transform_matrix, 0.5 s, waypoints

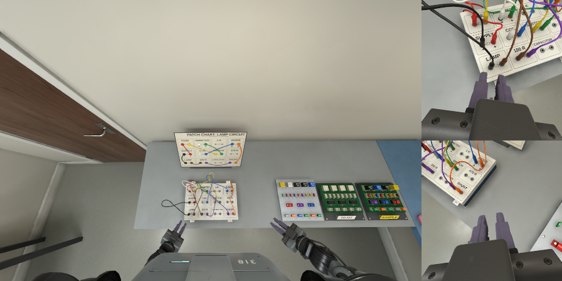R 84 -324 205, 45 46 -77, 71 -70 0, 17. L 62 158 127, 57 -31 -76, -47 -88 0, 17. Base. Head 0 69. Camera 216 0 1016, 36 0 -93, 0 -100 0
right matrix: 0.538 0.712 0.450 0.084 0.544 -0.702 0.460 -0.324 0.643 -0.003 -0.766 0.205; gripper: 0.017
left matrix: 0.668 -0.474 0.573 0.062 -0.360 -0.880 -0.309 0.158 0.651 0.000 -0.759 0.127; gripper: 0.017
base: 0.000 0.000 0.000
head: -0.001 1.200

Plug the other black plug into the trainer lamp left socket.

right matrix: 0.537 0.712 0.453 0.084 0.543 -0.702 0.461 -0.323 0.646 -0.002 -0.763 0.205
left matrix: 0.736 -0.328 0.593 0.036 -0.257 -0.945 -0.203 0.150 0.627 -0.003 -0.779 0.211; gripper: 0.020
base: 0.001 0.001 0.000
